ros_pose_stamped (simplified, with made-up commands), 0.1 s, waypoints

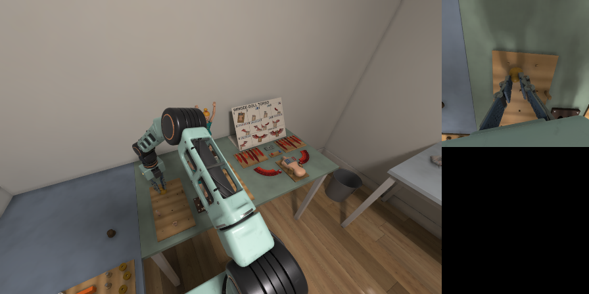R 603 171 46, -1 -1 -100, 35 -94 1, 20. Base. Camera -3 100 766, 70 -32 -64, -41 -91 0
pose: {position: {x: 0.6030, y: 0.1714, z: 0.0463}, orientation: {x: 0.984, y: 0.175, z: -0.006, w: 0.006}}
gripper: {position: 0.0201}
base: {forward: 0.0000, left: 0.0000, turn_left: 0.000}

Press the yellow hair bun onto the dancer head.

pose: {position: {x: 0.6029, y: 0.1716, z: 0.0468}, orientation: {x: 0.984, y: 0.175, z: -0.005, w: 0.005}}
gripper: {position: 0.0002}
base: {forward: 0.0003, left: 0.0000, turn_left: 0.000}
